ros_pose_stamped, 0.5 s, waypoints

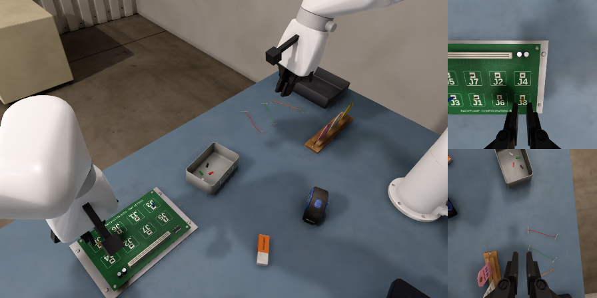R 454 -291 166, 5 20 -98, 97 -25 0, 12. L 536 233 63, 0 0 -100, 10 100 0, 13. Camera 224 317 572, 37 -58 -72, -79 -61 9
right_pose: {position: {x: 0.4538, y: -0.2909, z: 0.1658}, orientation: {x: -0.786, y: -0.609, z: -0.083, w: 0.063}}
right_gripper: {position: 0.0121}
left_pose: {position: {x: 0.5360, y: 0.2327, z: 0.0630}, orientation: {x: 0.049, y: 0.999, z: 0.002, w: 0.000}}
left_gripper: {position: 0.0127}

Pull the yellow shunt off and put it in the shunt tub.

right_pose: {position: {x: 0.4539, y: -0.2903, z: 0.1664}, orientation: {x: -0.785, y: -0.610, z: -0.083, w: 0.062}}
left_pose: {position: {x: 0.5370, y: 0.2328, z: 0.0493}, orientation: {x: 0.049, y: 0.999, z: 0.002, w: 0.001}}
